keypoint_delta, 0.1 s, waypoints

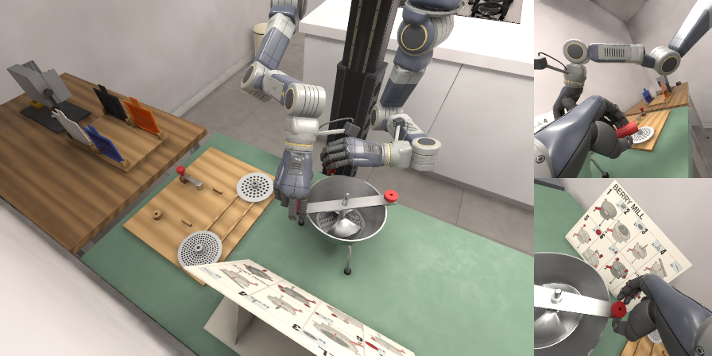R 47 539 374, 0 100 0, -23 0 -97, 32, tips 14 23 124, 24 70 125, 6 71 125, -10 40 65, -22 39 59. L 144 567 554, -71 66 25, 70 70 12, 17, tips 15 -31 124, 21 -63 125, 4 -63 125, -12 -62 122, -27 -61 109. Base. Camera 710, -4 76 65, 100 5 0

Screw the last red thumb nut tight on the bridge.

R500500502499500494501500506t501503500i500496500m500496500r500500501l500500500 L500500501490489498510510501t501489497i500507498m500502499r500503499l500502499 B500501500
